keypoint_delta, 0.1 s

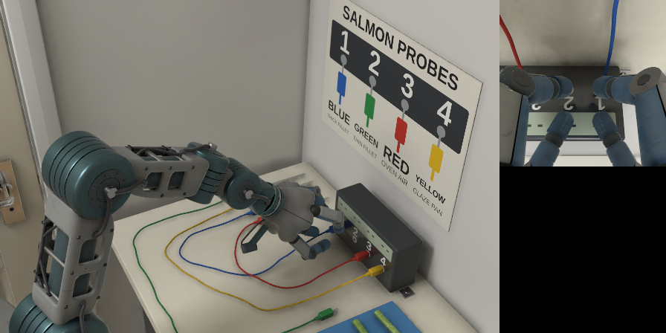R 142 870 983, 65 68 33, 10 -51 85, 37, tips 0 -27 157, 27 0 157, 0 29 158, -28 0 157. Camera 1826, 0 59 81, 100 0 0

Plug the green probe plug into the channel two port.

R493492454499497508497508492t500505499i493500497m500492497r507500497
